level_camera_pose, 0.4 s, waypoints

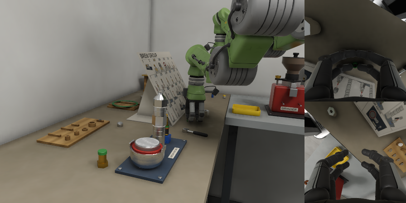R 318 117 1137, 0 100 0, -47 0 88, 31, tips 18 -23 146, 18 24 147, -18 24 147, -18 -24 147. L 173 284 904, 0 100 0, 4 0 -100, 0, tips 19 7 130, 18 -5 131, -18 -13 129, -18 13 129. Base. Camera 287, 1 22 97, 100 -3 0
R580529534500600500453500588031t500500500i500500500m500500500r500500500 L543571476500600500504500400000t500500500i500500500m500500500r500500500 B500500500

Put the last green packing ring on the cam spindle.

L543567476500600500504500400000t500499499i500503498m500501500r500499500
